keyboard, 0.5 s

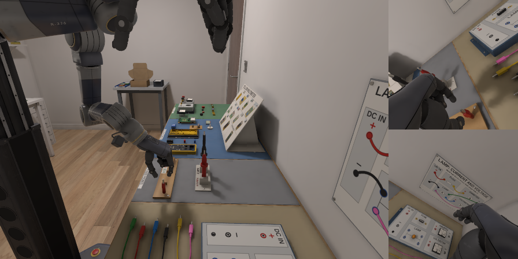R -30 -8 257, 0 100 0, 99 0 -12, 96, tips 15 -12 123, 21 106 124, 4 106 125, -13 107 122, -28 104 102. L -109 394 573, 7 100 0, -100 7 -3, 17, tips 15 -24 125, 15 -69 126, 6 -43 75, -10 -40 66, -21 -39 60. Base. Camera 482, 0 38 93, 100 0 0

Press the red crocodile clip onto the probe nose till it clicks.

L> d1 f35 x17 thumb 1 -22 -7 index 3 21 -7 middle 0 0 -5 ring 0 1 -3 little 1 0 -3
